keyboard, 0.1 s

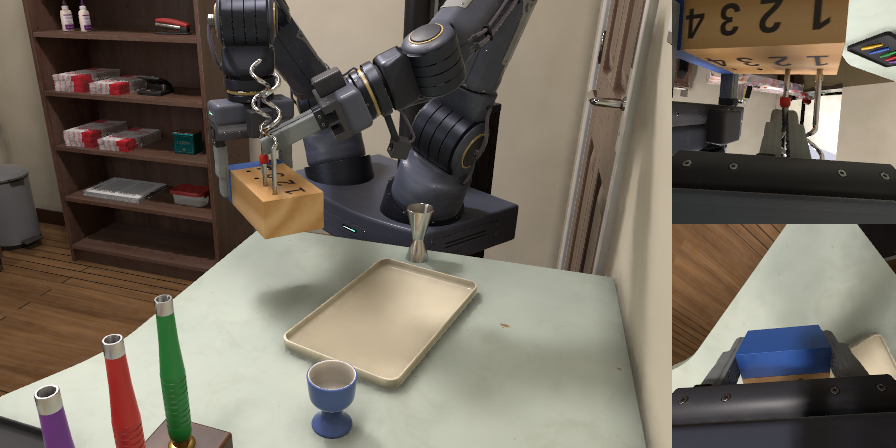R -116 268 793, 0 100 0, 90 0 44, 80. L -80 182 701, -90 42 -13, 14 1 -99, 5. Camera 1216, 0 39 92, 100 0 0

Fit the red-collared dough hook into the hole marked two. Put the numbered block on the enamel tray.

R> x10 L> f3 x5
